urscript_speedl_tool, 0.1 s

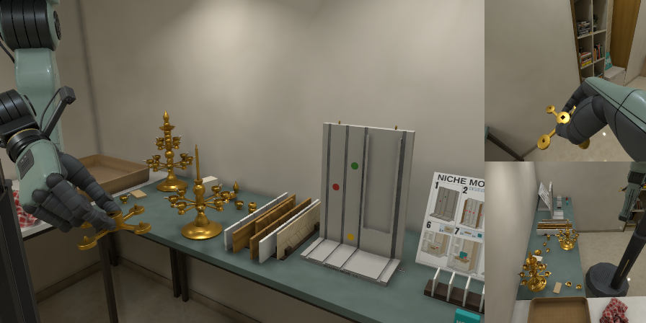R -215 246 546, 72 69 7, 9 0 -100, 13, tips 19 33 148, 21 77 150, 8 54 75, -14 51 67. Base. Camera 1484, -1 29 96, 100 3 0

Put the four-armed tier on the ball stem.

speedl(in_tool([-0.007, 0.000, 0.000, 0.00, 0.00, 0.00]), a=5)
rq_move(255)
set_thumb([0.000, 0.000, 0.000])
set_index([0.000, 0.000, 0.000])
set_middle([0.000, 0.000, 0.000])
set_ring([0.000, 0.000, 0.000])
set_base([-0.013, 0.000, 0.04])
